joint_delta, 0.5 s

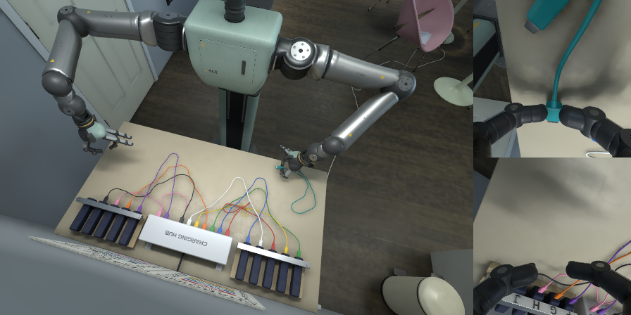R joints 101 84 -106 111 -71 2 -14, 463 -435 138, 19 16 -97, -65 76 0, 25, tips 0 -23 129, 23 103 129, 0 20 131, -23 102 129. L joints 66 93 -105 129 -46 0 -58, 265 316 17, -2 -42 -91, 99 8 -6, 10, tips 0 16 129, 23 -104 128, 0 -12 131, -23 -103 128. Torso joints 769. Base. Camera 764 182 966, -46 -8 -89, -26 96 5

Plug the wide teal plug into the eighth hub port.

R500500500500500500500499t500499500i500500500m500500500r500500500 L526437550560496431750490t500491494i500500500m500515491r500500500 B500500500
